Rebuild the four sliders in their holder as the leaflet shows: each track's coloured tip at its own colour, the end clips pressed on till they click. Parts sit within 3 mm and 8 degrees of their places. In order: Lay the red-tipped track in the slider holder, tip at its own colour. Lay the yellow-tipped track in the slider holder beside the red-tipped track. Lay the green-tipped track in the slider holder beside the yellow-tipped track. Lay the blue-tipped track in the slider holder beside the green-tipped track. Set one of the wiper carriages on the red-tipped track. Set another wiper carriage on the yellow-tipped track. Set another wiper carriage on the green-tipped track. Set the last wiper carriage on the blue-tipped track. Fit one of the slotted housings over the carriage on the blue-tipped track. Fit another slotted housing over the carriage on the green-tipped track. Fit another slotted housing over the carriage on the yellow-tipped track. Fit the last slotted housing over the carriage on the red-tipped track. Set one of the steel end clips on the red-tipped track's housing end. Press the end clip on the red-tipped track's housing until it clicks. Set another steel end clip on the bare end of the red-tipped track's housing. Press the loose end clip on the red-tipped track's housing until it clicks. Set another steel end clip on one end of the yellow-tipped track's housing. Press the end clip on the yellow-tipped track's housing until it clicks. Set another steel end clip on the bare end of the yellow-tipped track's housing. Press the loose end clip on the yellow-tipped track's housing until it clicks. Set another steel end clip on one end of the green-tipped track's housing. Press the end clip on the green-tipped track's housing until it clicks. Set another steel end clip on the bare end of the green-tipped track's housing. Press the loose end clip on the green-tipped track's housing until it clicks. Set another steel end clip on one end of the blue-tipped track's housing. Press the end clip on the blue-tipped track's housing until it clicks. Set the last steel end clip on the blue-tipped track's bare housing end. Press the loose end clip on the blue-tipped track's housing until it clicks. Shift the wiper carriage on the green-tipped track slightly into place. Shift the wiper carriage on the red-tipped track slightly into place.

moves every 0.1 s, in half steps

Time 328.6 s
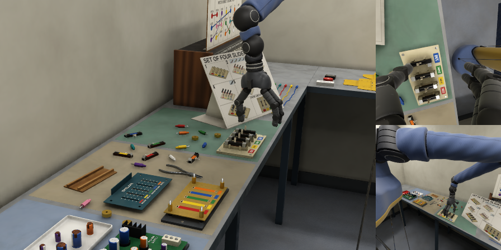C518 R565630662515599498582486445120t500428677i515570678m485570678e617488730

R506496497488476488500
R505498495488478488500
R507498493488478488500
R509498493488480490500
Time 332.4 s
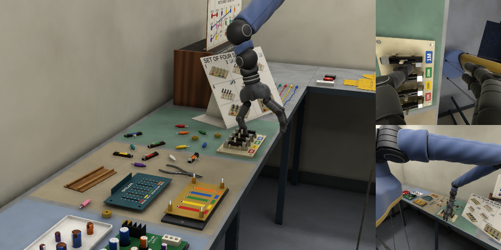C518 R570640659527596490590471467120t500428677i515570678m485570678e609492727

hold
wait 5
R506496497
R510496497
R512496496
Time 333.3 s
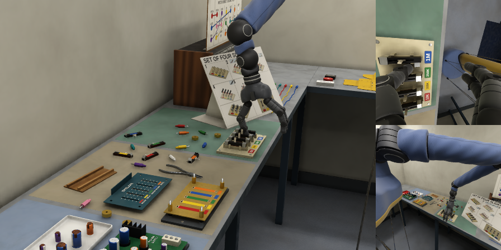C518 R571639658527596490590471467120t500428677i515570678m485570678e609492727

R511498494
R513498494
R513498494
R511496494
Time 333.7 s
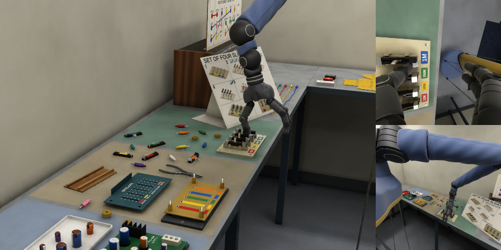C518 R573640658527596490590471467120t500428677i515570678m485570678e610492728

R511496494
R511498494
R512498496
R510496497
